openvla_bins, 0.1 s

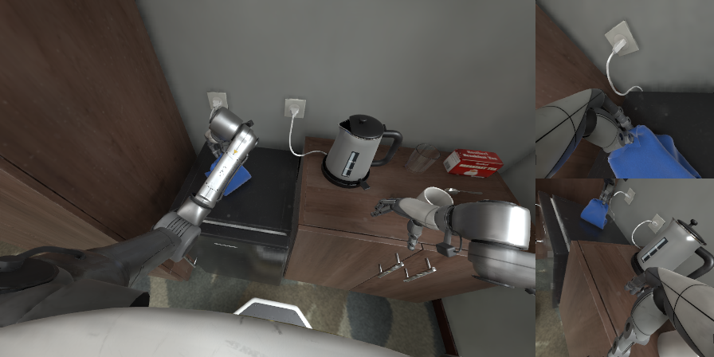R 361 146 585, 2 65 76, -42 -68 59, 104, tips 9 -10 133, 25 112 135, 6 113 135, -11 113 131. L -176 -102 796, 1 62 78, 63 60 -49, 0, tips 17 -42 135, 25 -57 136, 5 -58 135, -11 -52 132. Base. Head 10 52. Camera 1415, 0 -61 -79

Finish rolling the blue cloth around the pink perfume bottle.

128 128 128 128 128 128 255 128 128 128 128 128 128 128 128 128 128 128 128 124 128 138 128 128 128 0 128 128 128 128 128 128 128 128 128 128 128 128 128 128 128 128 128
